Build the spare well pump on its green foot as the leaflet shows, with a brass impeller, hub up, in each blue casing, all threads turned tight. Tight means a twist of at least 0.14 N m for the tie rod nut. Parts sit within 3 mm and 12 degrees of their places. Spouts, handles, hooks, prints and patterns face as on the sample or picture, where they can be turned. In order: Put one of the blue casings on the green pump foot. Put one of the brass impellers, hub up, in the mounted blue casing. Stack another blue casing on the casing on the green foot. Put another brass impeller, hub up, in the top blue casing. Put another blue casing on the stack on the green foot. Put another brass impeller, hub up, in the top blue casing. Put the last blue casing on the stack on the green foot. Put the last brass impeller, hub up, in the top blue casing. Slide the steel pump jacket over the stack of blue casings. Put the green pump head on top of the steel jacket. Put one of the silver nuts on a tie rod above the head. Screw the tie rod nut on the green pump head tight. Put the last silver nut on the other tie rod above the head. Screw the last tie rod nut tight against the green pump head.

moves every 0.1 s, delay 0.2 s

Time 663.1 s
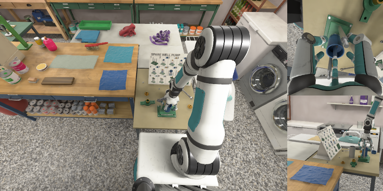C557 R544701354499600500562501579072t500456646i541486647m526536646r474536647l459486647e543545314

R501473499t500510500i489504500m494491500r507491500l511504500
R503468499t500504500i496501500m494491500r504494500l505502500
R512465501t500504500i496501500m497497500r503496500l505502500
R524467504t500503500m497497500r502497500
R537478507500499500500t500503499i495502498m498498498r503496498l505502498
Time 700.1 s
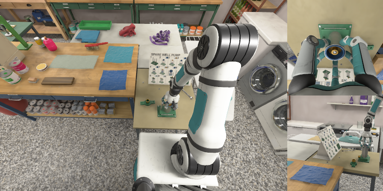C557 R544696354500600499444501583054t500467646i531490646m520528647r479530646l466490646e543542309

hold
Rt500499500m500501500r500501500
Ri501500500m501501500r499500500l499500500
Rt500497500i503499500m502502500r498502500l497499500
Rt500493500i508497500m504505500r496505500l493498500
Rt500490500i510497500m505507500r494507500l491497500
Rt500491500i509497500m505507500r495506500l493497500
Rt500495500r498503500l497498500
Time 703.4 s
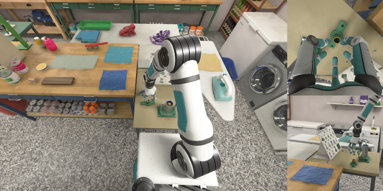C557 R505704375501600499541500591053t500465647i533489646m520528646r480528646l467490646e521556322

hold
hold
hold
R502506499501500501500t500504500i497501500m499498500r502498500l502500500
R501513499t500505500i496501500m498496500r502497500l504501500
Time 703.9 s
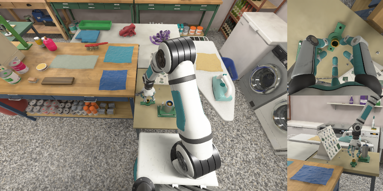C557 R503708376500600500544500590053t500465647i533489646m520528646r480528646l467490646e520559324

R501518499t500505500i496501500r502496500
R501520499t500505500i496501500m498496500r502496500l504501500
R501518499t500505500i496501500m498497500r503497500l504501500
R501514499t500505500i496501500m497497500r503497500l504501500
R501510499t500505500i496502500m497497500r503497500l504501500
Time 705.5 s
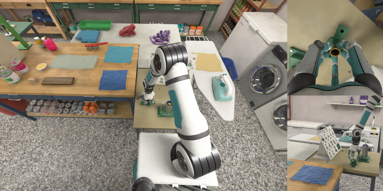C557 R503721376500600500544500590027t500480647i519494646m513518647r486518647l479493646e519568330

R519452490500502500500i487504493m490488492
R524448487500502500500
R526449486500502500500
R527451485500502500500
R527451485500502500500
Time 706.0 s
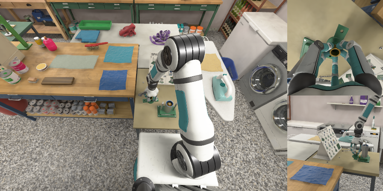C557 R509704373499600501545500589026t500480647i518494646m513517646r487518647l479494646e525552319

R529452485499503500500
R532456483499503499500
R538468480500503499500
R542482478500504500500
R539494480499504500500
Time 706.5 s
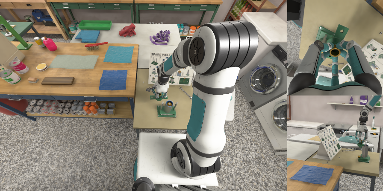C557 R525677364499600501550500587026t500480647i518494646m513517646r487518647l479494646e535536299

R532501484499503499500
R522505489
R513506493500501499500
R506504496
hold
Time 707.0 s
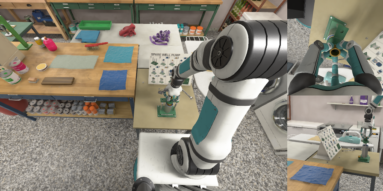C557 R543675355500600500554500584026t500480647i518494646m513517646r487518647l479494646e542532292

hold
hold
R501500498500501500500i487505493m489489492l515503493
R500503498499502501500
R500505498
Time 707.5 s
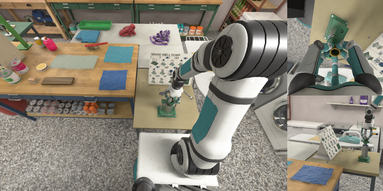C557 R544676354500600500555500584026t500480647i518494646m513517646r487518647l479494646e542532293

R501505499
R501506499
R501507498
R501507499
R501506499
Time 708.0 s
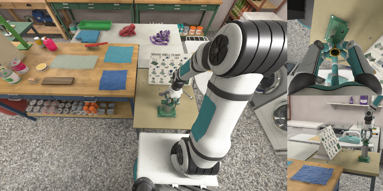C557 R544679354499600499556501583026t500480647i518494646m512517646r486518647l480493646e543534296

hold
hold
hold
R501500499t500509496i490504495m492491494r508490494l511502494
R501500499500501500500t500503498i497501498m497497498r503496498l504501498
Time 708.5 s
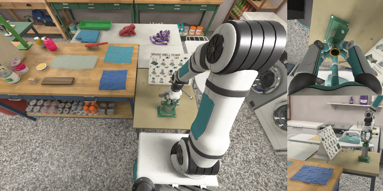C557 R544683354499600499556501583026t500481647i519494646m512517646r487518647l480493646e543535299

Rt500499500i501500500m500501500r500501500l499500500
R501499499500500500500
Rt500499500m500501500r500501500
Ri501500500m500501500r499500500l499499500
Rt500497500i503499500m502502500r498502500l497499500
Rt500492499i507498499m504505499r496505499l493497499
Rt500490500i509497500m505507500r495508500l491497500
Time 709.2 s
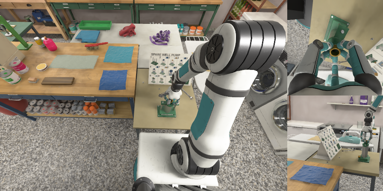C557 R544683354500600499556501583031t500478647i521494646m514519647r485520647l477493647e543535299

Rt500491500i509497500m505507500r495507500l492497500
Rt500495500i506498501r498504500
Rl498500500
R501496498
R501488498
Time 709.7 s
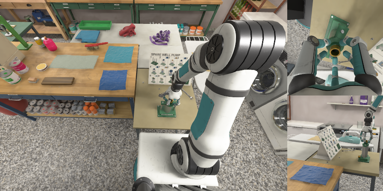C557 R544683354500600499556501583051t500467647i531490646m520527647r480527647l468489646e543535299

R501484499
R500485499501500500500
R500490499
hold
hold
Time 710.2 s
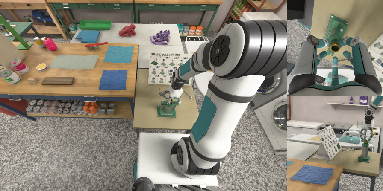C557 R544677354500600500556500583052t500466647i531490647m520528647r480528647l468490646e542533294

hold
hold
R501499499i501499500
Rt500492503i512496503m505506503r495506503l488496504
Rt500475505i537488504m515521505r485521505l461487504
Rt500457502i560480494m526535502r474535502l436479492
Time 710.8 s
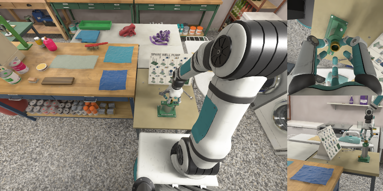C557 R544677354500600500556500583052t500466647i532490647m520528647r480528647l467490647e542533293

Rt500458498i564479481m527537497r473537497l436479480
Rt500470495i545485479m519526495r481526495
Rt500485496i521493488
Ri510497492l492497493
hold
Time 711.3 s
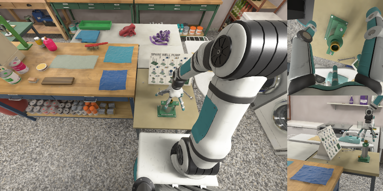C557 R544677354500600500556500583157t500414648i606465634m551570648r449570648l393465634e542533293

hold
R500500502500499500500t500505500m499499500r501499500
R500500506500497500500t500509500m497496500r503496500
R499500510500496500500t500511500m495494500r505494500
R498500513500496500500t500510499m494492499r506492499
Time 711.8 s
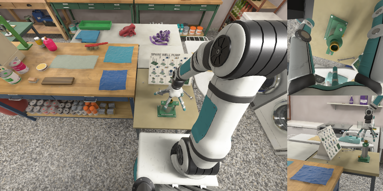C557 R544677355500600500556500583158t500412647i612463629m553572647r447572647l388463629e542533294

R498501516500495500500t500507499m494492499r506492499
R497501519500494500500t500505500m494492500r506492500
R497503522501493500500t500504500m494492500r506492500
R496506523501493500500t500505500m494491500r506491500
R496510521500493501500t500506500m493491500r506491500
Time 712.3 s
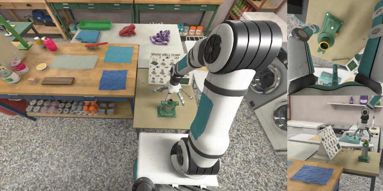C557 R542678363500600499548501587133t500426646i613463629m544560647r456560647l388463629e542535299

R497512520500493501500t500507500m493491500r507491500
R498514520501494500500t500508500m493491500r507491500
R498514519501494500500t500508500m493491500r507491500
R497515518500494500500t500508500m493491500r507490500
R497515519500494500500t500508500m493490498r507490498
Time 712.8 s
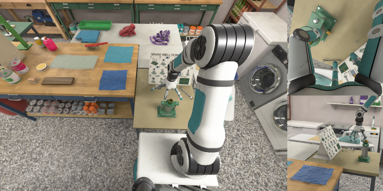C557 R540684376500600500536500593101t500437646i613463629m533546647r467546647l388463629e541542310

R497515519501494500500t500508500m493490494r507490494
R497515519501494500500t500509500m494490491r507491491
R497515518501494500500t500510500m494492489r506491489
R497515518501494500500t500511495m497496494r503496494
R497515519500494500500t500511491m497497495r502497495
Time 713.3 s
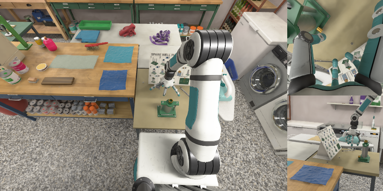C557 R538693387500600500525500597066t500451646i613463629m522530639r478530639l388463629e540551320

R498515519500494500500t500511489m498497498r502497498
R498515519501494500500m498497498
R497515519501494500500t500503496
R497515519501494500500t500502497
R497515518500494500500t500503498
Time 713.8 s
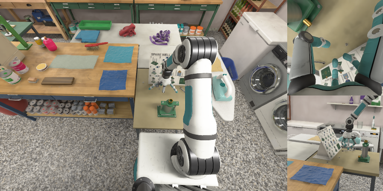C557 R536702397500600500514500599047t500467635i613463629m518525633r482525633l388463629e539561329

R498515518500494500500t500500501m499499500r501499499
R498514518501494500500t500501500i498501502m498497498r502497498l502501502
R498513517501495500500t500501500i501500500m501500500r500500499l499500500
R497513515501495500500t500502498i500500501m499499499r501499499l500500501
R498513512500496501500t500504498i496501504m498498499r502498499l505501504
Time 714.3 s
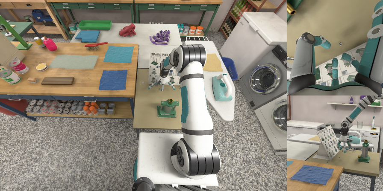C557 R534710407500600500503500600042t500469633i612464630m516523632r484523632l388464630e538573336

R499512510500497501500t500505497i494502505m497496498r503496498l506502505
R500511507501497500500t500506497i492502507l508502506
R500510505t500498502i504499496m502503502r498503502l495499496
R500509503500499500500i505498496
R500507502t500496502r497504502
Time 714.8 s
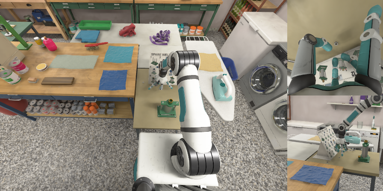C557 R533717413500600500496500600033t500475630i605466636m514520630r486520630l398467638e537582340

R500506500i504499496
R500503500i503499497l497499497
R501501499
R501500499l498499498
Ri501500499l497499497
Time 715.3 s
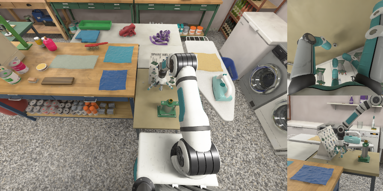C557 R533721415500600500496500600043t500471632i612464630m517524633r483524633l389464631e537586342

Rl498499498
R501499499
hold
R501500499t500502500m499498500r501498500
R501504499t500505500m497496500r503496500
R501509499t500505500m497496500r505493500
R502514499501499500500t500505500m497496500r503496500
R502515500t500504500m497496500r503496500
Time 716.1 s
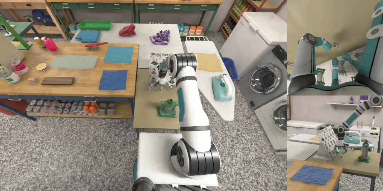C557 R533722415500600500496500600039t500473632i613464629m516522633r484523633l387463629e537587342

R501514499t500504500m497496500r502497500
R500511499t500499500m500499500r500499500
R500508499t500502499i498500502m498498498r502497498l501500501
R501504500t500501501i500499500m499499500r501499500l500500499
R501501499t500501500i500500501m499499500r501499500
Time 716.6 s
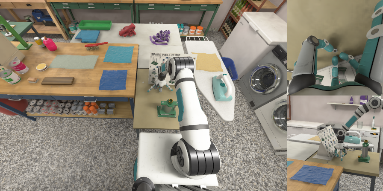C557 R533730415500600500495500600026t500479632i613464629m512517633r488517633l387463629e537593344

Rt500503498i497501502m498497498r502497498l501500501
Rt500501500i500501500m500499500r500499500l498499498
R501499499i502500498r500501501l496499496
Ri504499496m501501501l497499497
R501500499l497499497
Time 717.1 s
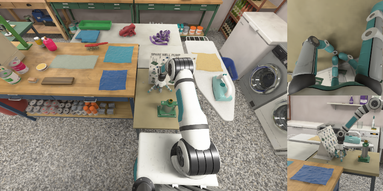C557 R533731415500600501495499600020t500481631i609465633m510515631r490514631l390464632e537594344

hold
R501500499l497499497
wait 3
R501500499t500503500m498498500r502497500l499500498
Rt500505500m497496500r503496500
Rt500505500r503495500
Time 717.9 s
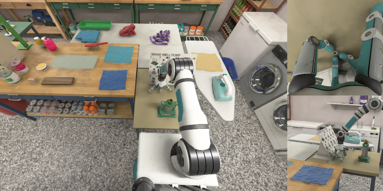C557 R533732415500600501495499600022t500481633i609465633m511515632r489516633l389464631e537595344

Rt500505500m497496500r503495500
Rt500505500m497496500
Rt500502499i503499497m499499499r501498498
Rt500503497i501499499m498498497r502497496l499499499
Rt500502497i498500502r502498497l502500501
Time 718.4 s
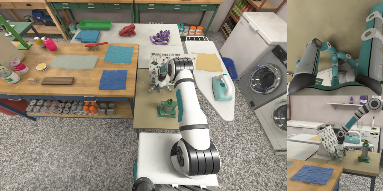C557 R533732415500600501495499600010t500488633i609465633m508511633r493510634l391465633e537595344

R500498499i497501502l502501502
R500490497m499498499l502501501
R501480493500498500500i498501502
R501469484500493500500t500503498i494502504m498497498l501500501
R500463474500488500500r502498499l506502504
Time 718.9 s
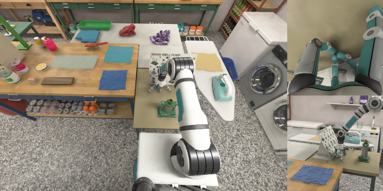C558 R533729414500600500495500600009t500488632i605466635m508511632r493510632l396466636e537593343

R499461467500485500500i495502504
R500462462499483500500i493502504l506502504
R500462461499482500500t500504497i495502503m497497497r503497497l506502504
R500463461499482500500i498501501l506502504
R500463461500482500500i497501502m497496497
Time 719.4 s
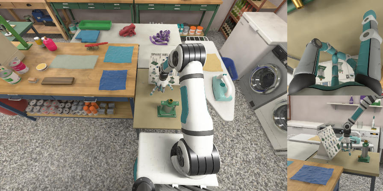C557 R533710399500600501470499595009t500488632i597469642m508510632r493510632l402468640e537571335

R500463460499482500500i496501502l502501501
R500463460499483500500i497501502
R499464461499483500500
R499468461499482500500i499500500l501500500
R500473461499482500500
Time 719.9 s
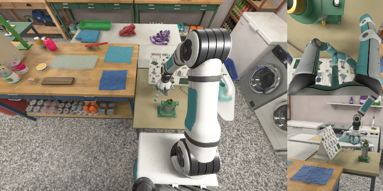C557 R532693380500600501443499582009t500488632i593470644m508510632r493510632l407470644e537549318

R500482463500483500500l502501501
R500491465500485500500i498501501l503501501
R500503472499488500500t500503498m497497497r503498498
R500511479499491500500t500502499m497498498
R501514488499495500500l499500500
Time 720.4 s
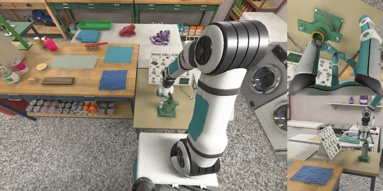C557 R531681361500600501420499561009t500488632i591470644m508510632r493510632l409471644e537536300

R501512494500498500500i500500499
R501507497t500503498m498497498
R501502499
R501500499
hold
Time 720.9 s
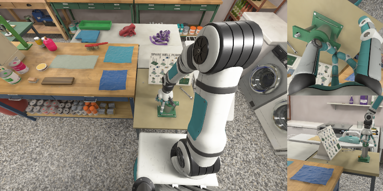C557 R531687355500600500415500553009t500488632i589471645m508510632r493510632l409471645e537537302

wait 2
R501499499500500501500
R501500500501499502500
R501502500
R501505499
R501506499
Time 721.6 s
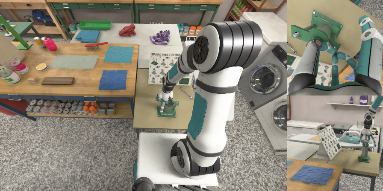C557 R531688355498600501415498552009t500488632i590471644m508510632r493510632l410471645e537537302

R501505499
R501502499
Rr502497498
R501500499t500504497i500500501
Rt500505497m497497497r502496497l501500500
Rt500504498m498497498r502497498
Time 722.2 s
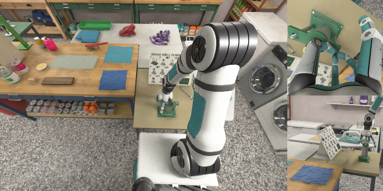C557 R531690355498600501415498552008t500488632i590471644m508510632r493509632l410471645e537539305

R501500499500501500500t500501499i499500500m499499499r501499499
Rt500499500i500500499m500501500r500501500l499500500
hold
Rt500498500m501501500r499501500
Rm501501500r499502500
Rt500496500i503499499m502503500r497504500l497499499
Ri513496493l488496493
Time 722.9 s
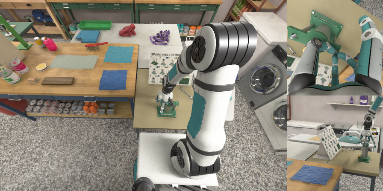C557 R531690355499600501415498553010t500487632i590471644m508511632r493510632l409471645e537539305

Ri513496492l488496492
R501499498500499499500i515495490l490496493
R501499498503499495500i512496491l490496492
R500498497507498490500l490497492
R499498497508498489500i504498496
